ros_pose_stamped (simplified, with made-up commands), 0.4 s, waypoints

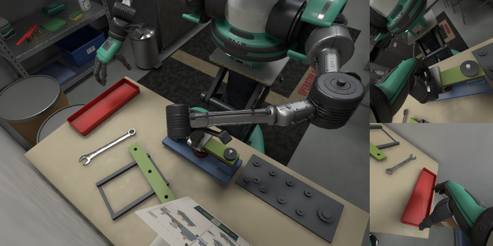R 404 -341 956, 0 2 -100, 98 -19 -1, 96, tips 15 -12 123, 21 106 124, 4 106 125, -13 107 122, -28 104 102. L 444 73 954, 0 -1 -100, 98 22 0, 16, tips 17 -25 106, 17 -69 107, 6 -43 74, -10 -40 66, -21 -39 60. Base. Camera 772 282 1542, -46 -38 -80, -60 80 -3
right_pose: {position: {x: 0.4039, y: -0.3412, z: 0.9557}, orientation: {x: -0.771, y: -0.637, z: -0.004, w: 0.007}}
right_gripper: {position: 0.0960}
right_thumb: {thumb_x: 0.0150, thumb_y: -0.0120, thumb_z: 0.1231}
right_index: {index_x: 0.0211, index_y: 0.1056, index_z: 0.1242}
right_middle: {middle_x: 0.0040, middle_y: 0.1063, middle_z: 0.1253}
right_ring: {ring_x: -0.0125, ring_y: 0.1067, ring_z: 0.1216}
right_little: {little_x: -0.0281, little_y: 0.1044, little_z: 0.1022}
left_pose: {position: {x: 0.4441, y: 0.0732, z: 0.9538}, orientation: {x: 0.626, y: 0.780, z: -0.003, w: 0.000}}
left_gripper: {position: 0.0158}
left_thumb: {thumb_x: 0.0168, thumb_y: -0.0252, thumb_z: 0.1064}
left_index: {index_x: 0.0171, index_y: -0.0687, index_z: 0.1074}
left_middle: {middle_x: 0.0062, middle_y: -0.0431, middle_z: 0.0737}
left_ring: {ring_x: -0.0096, ring_y: -0.0399, ring_z: 0.0659}
left_little: {little_x: -0.0214, little_y: -0.0388, little_z: 0.0597}
base: {forward: 0.0000, left: 0.0000, turn_left: 0.000}

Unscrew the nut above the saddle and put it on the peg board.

right_pose: {position: {x: 0.4039, y: -0.3408, z: 0.9557}, orientation: {x: -0.771, y: -0.637, z: -0.004, w: 0.007}}
right_thumb: {thumb_x: 0.0149, thumb_y: -0.0120, thumb_z: 0.1231}
left_pose: {position: {x: 0.4442, y: 0.0746, z: 0.9523}, orientation: {x: 0.623, y: 0.782, z: 0.007, w: -0.004}}
left_gripper: {position: 0.0084}
left_thumb: {thumb_x: 0.0178, thumb_y: -0.0302, thumb_z: 0.1064}
left_index: {index_x: 0.0181, index_y: -0.0637, index_z: 0.1074}
left_middle: {middle_x: 0.0063, middle_y: -0.0433, middle_z: 0.0736}
left_ring: {ring_x: -0.0097, ring_y: -0.0399, ring_z: 0.0658}
left_little: {little_x: -0.0212, little_y: -0.0388, little_z: 0.0598}
base: {forward: 0.0001, left: 0.0001, turn_left: 0.000}
